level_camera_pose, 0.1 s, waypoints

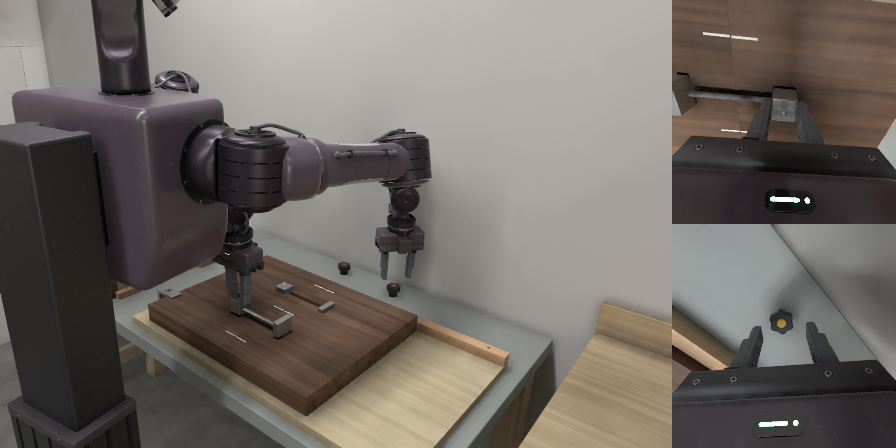R 168 584 1201, -1 100 5, 98 0 21, 52. L -190 551 1003, 1 100 1, -78 0 63, 29. Base. Camera 630, 1 35 93, 100 -3 0
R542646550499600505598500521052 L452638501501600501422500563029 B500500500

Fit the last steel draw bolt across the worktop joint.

R542646550499600505597500522052 L453640501501600501422501563019
